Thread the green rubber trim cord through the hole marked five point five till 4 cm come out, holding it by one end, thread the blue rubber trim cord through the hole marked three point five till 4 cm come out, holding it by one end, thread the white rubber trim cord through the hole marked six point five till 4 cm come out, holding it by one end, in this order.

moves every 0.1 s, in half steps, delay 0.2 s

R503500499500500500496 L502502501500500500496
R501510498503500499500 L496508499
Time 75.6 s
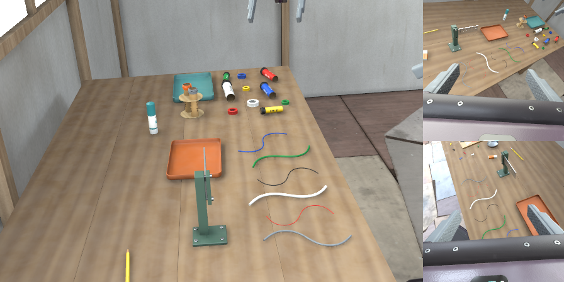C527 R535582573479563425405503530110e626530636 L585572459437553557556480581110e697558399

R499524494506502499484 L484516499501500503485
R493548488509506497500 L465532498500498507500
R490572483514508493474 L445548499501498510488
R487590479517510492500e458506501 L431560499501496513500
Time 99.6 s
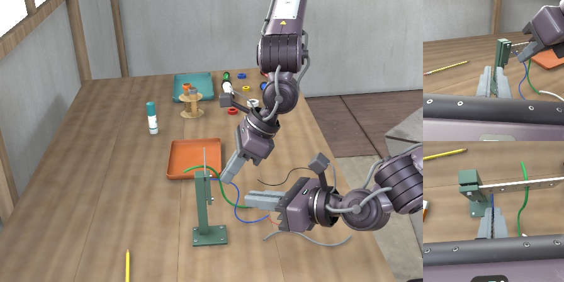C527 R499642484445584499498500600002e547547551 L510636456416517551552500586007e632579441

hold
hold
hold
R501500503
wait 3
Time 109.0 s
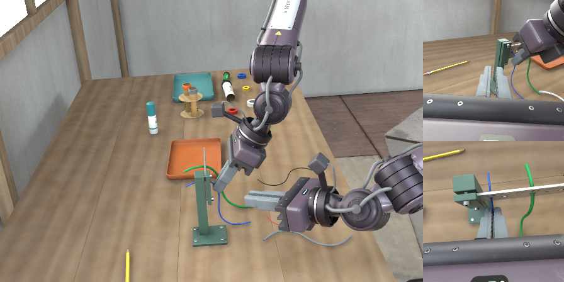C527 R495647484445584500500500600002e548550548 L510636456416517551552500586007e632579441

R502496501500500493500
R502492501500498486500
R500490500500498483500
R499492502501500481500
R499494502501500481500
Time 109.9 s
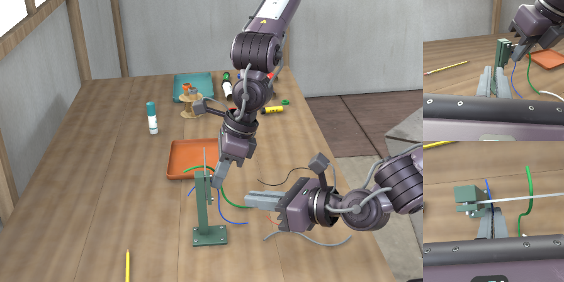C527 R494645484463593499498500600002e548548546 L510636456416517551552500586007e632579441

hold
hold
R509488501
R518476502
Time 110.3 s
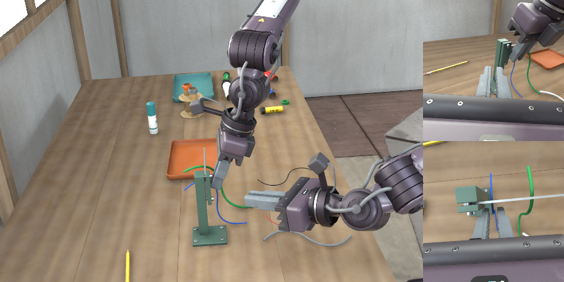C527 R494644484464593499498500600012e548548546 L510636456416517551552500586007e632579441

R525464505500498500500
R533460512503494499503
R538472526501486498500
R543490541501476498504
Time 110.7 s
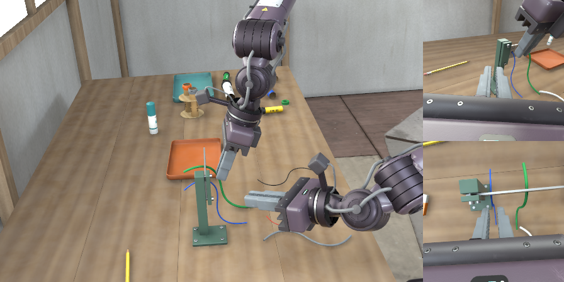C527 R498638485464593499497500600012e547545549 L510636456416517551552500586007e632579441

R544502553501470498500
R547506556499468497506
R547508556501466496500
R547508556502466497500
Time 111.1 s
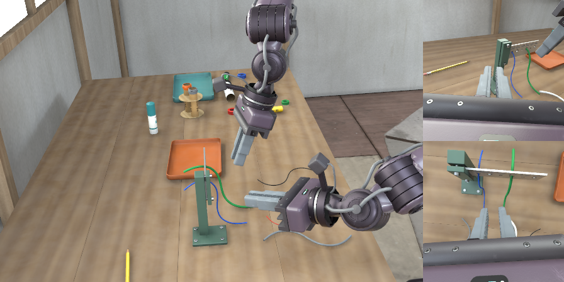C527 R507636495466594493478499597018e546542564 L510636456416517551552500586007e632579441

R546508557501466498500
R544512556499468497504e519488568
R538524547499470497500
R528538533501474498500
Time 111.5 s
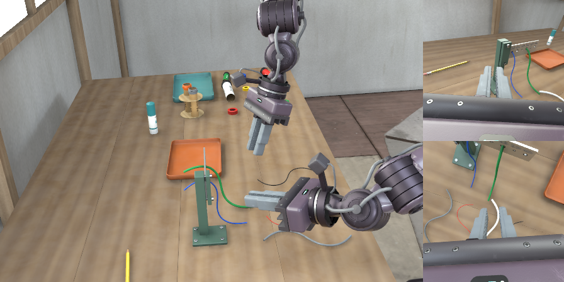C527 R517638507471594485453499588022e548540582 L510636456416517551552500586007e632579441

R515558517501482498500
R503570502501488498500
R499560497
R499538497500496500500
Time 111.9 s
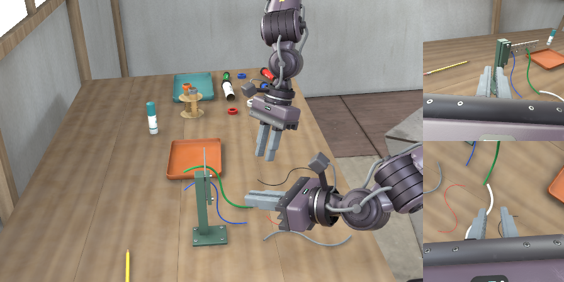C527 R522648513475595481438500579022e551541590 L510636457416517551552500586007e632579441

R501516498
R502504501
hold
hold
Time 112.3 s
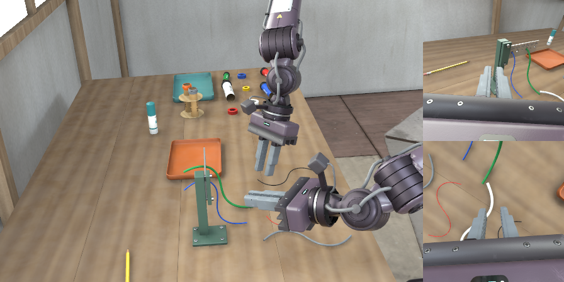C527 R522655513476595480436500577022e550545586 L510636457416517551552500586007e632579441

hold
R503500499
hold
R504500498
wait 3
